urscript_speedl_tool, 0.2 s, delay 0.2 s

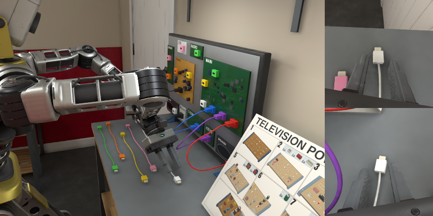R 42 482 748, 45 71 -54, -77 0 -64, 30. L -111 483 1183, -10 71 70, 99 0 14, 30. Base. Camera 524, 1 35 94, 100 -1 0

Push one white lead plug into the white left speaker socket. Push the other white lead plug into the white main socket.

speedl(in_tool([-0.002, 0.003, 0.027, 0.00, 0.00, 0.00]), a=5) # right
rq_move(186) # right
speedl(in_tool([-0.003, -0.001, 0.026, 0.00, 0.00, 0.00]), a=5) # left
rq_move(186) # left
set_base([0.000, 0.000, 0.00])
